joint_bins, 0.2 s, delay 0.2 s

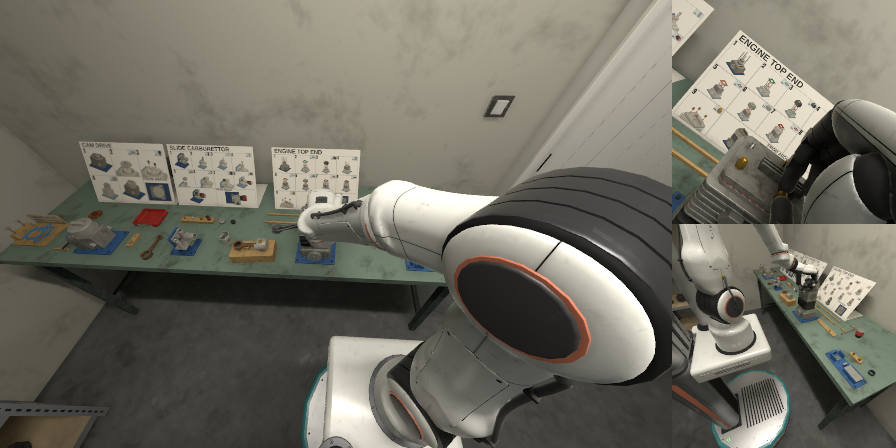R joints -37 1 135 -110 31 116, 550 250 1034, 30 2 -95, 95 7 30, 0, tips 24 51 155, 26 78 157, 9 62 105, -14 57 94, -30 56 85. Torso joints 571. Base. Head 3 49. Camera 18 162 1634, 65 3 -76, 5 -100 0

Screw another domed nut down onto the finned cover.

109 147 105 164 189 109 0 129 133 125 129 123 126 128 128 125 128 128 127 128 128 127 128 128 128 128 128 128
